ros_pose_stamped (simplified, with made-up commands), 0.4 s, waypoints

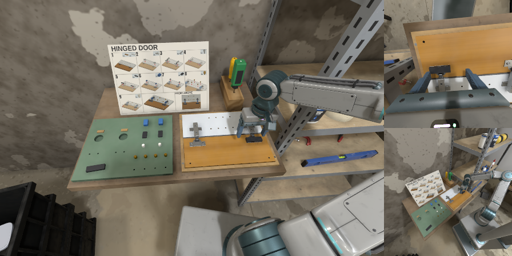R 442 1 57, 0 1 -100, -24 97 1, 86. Base. Camera -1 161 587, 63 10 -77, 16 -99 0
pose: {position: {x: 0.4419, y: 0.0012, z: 0.0569}, orientation: {x: -0.119, y: 0.993, z: 0.003, w: 0.001}}
gripper: {position: 0.0863}
base: {forward: 0.0000, left: 0.0000, turn_left: 0.000}

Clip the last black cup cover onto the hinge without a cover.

pose: {position: {x: 0.3902, y: 0.1378, z: 0.0691}, orientation: {x: -0.133, y: 0.991, z: 0.004, w: 0.000}}
